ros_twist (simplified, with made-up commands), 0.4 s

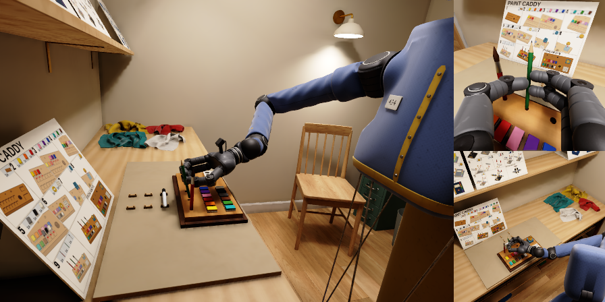R 746 -94 909, 84 48 -26, 50 -87 1, 0, tips 0 -13 159, 15 10 160, -15 10 160. Base. Camera 740 646 1237, -15 -94 -30, -99 13 8

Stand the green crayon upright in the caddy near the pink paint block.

twist: {linear: {x: 0.009, y: 0.005, z: -0.020}, angular: {x: 0.00, y: 0.00, z: 0.00}}
gripper: {position: 0.000}
thumb: {thumb_x: 0.000, thumb_y: 0.000, thumb_z: 0.000}
index: {index_x: 0.000, index_y: 0.000, index_z: 0.000}
middle: {middle_x: 0.000, middle_y: 0.000, middle_z: 0.000}
cmd_vel: {linear: {x: 0.000, y: 0.000}, angular: {z: 0.000}}
